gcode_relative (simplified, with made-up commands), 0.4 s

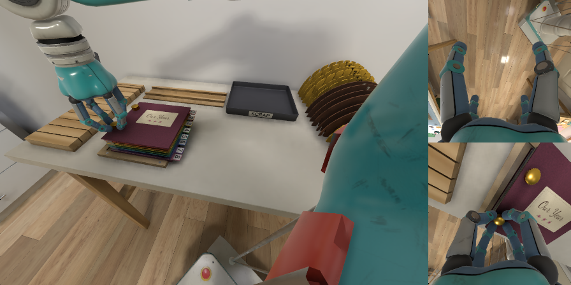R 476 -80 46, 1 0 -100, -94 -35 -1, 18, tips 0 -15 123, 15 0 123, 0 16 123, -16 0 123. L 344 465 347, 0 1 -100, 0 -100 -1, 126, tips 0 73 123, 73 0 123, 0 -73 123, -73 0 123. Base. Head -45 46. Camera 133 -57 249, 49 -49 -72, -71 -71 0

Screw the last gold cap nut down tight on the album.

T1 G91 G1 X0.0 Y0.0 Z0.0 A0.0 B0.0 C0.0 S12.3
T1 M100 (thumb) 0.0 1.3 -0.4
T1 M100 (index) -1.9 0.0 0.4
T1 M100 (middle) 0.0 -2.1 -0.5
T1 M100 (ring) 2.3 0.0 -0.2
